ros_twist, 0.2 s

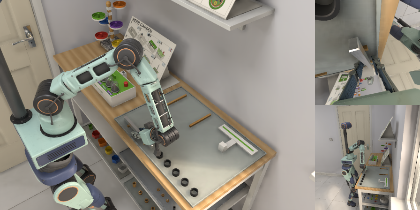R 343 -116 29, 1 79 -61, -100 0 -1, 32. Base. Camera -151 -935 1058, 44 60 -67, 80 -60 0

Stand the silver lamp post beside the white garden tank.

twist: {linear: {x: 0.000, y: 0.000, z: 0.000}, angular: {x: 0.00, y: 0.00, z: 0.00}}
gripper: {position: 0.000}
cmd_vel: {linear: {x: 0.000, y: 0.000}, angular: {z: 0.00}}
